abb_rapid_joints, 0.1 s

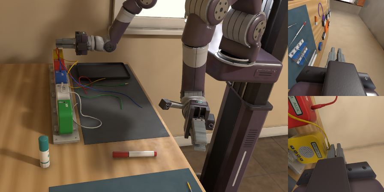R joints 12 53 71 30 -23 -66 -80, 658 -236 132, 99 16 0, 0 0 100, 8. L joints 32 22 84 87 47 -98 99, 255 503 182, 20 98 -1, 1 1 100, 10. Torso joints 815. Camera 510 1019 602, -18 -85 -49, -98 14 11
T_ROB_R: MoveAbsJ [12.4,53.3,71.1,30.0,-23.5,-66.2,-80.0], vmax, fine, tool0;
T_ROB_R: g_MoveTo 8.4;
T_ROB_L: MoveAbsJ [32.1,21.9,83.8,86.8,46.9,-97.9,98.5], vmax, fine, tool0;
T_ROB_L: g_MoveTo 9.6;
Set_torso [814.6];

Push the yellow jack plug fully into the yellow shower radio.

T_ROB_R: MoveAbsJ [12.4,56.4,69.6,28.8,-23.5,-65.8,-80.0], vmax, fine, tool0;
T_ROB_R: g_MoveTo 10.0;
T_ROB_L: MoveAbsJ [31.8,21.9,83.6,86.7,47.2,-97.7,98.3], vmax, fine, tool0;
T_ROB_L: g_MoveTo 9.8;
